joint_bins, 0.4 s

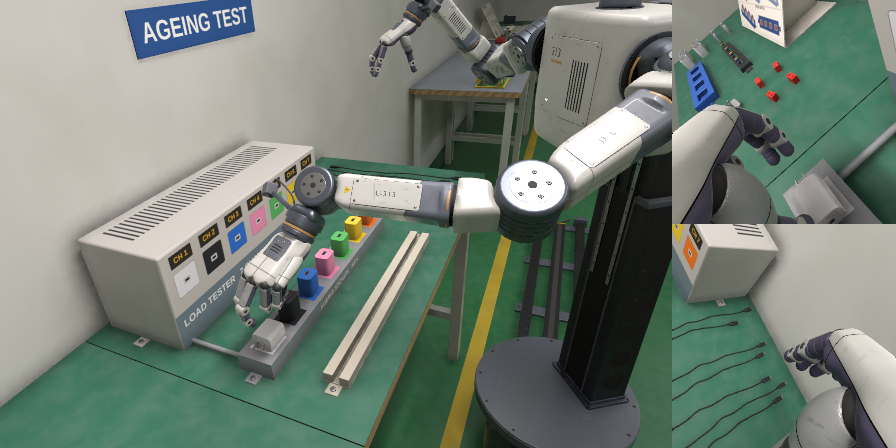R joints -27 67 69 123 83 -97 12, 356 -485 344, 0 0 -100, 100 0 0, 96, tips 15 -12 123, 21 106 124, 4 106 125, -13 107 122, -28 104 102. L joints 66 17 -60 52 18 -72 77, 784 230 114, 16 0 -99, -74 -66 -12, 53, tips 15 -13 125, 24 -81 125, 6 -81 125, -10 -40 66, -21 -39 60. Torso joints 721. Base. Camera 725 856 608, -10 -87 -49, -99 16 -7

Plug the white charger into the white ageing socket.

128 128 128 128 128 128 128 255 128 128 128 128 128 128 128 128 128 128 128 128 128 128 128 129 133 115 137 127 139 86 143 128 128 128 128 128 128 128 128 128 128 128 128 128 128 128 128 128 128 128
